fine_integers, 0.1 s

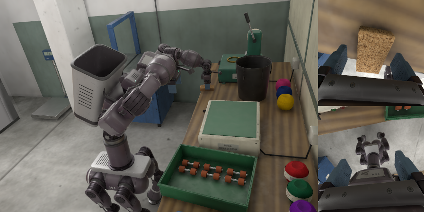R 526 -58 398, 0 0 -100, 0 -100 0, 94. L 572 652 40, 0 0 -100, 9 -100 0, 94. Camera 911 -1259 1031, -33 80 -51, 94 30 -14
52620,-5816,39783,31414,5,-9,9400,57224,65195,4024,-31360,-1465,-46,9393

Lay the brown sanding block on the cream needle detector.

52667,-5810,39738,31415,8,-18,9400,56527,65081,2024,-31450,-1367,-27,6993
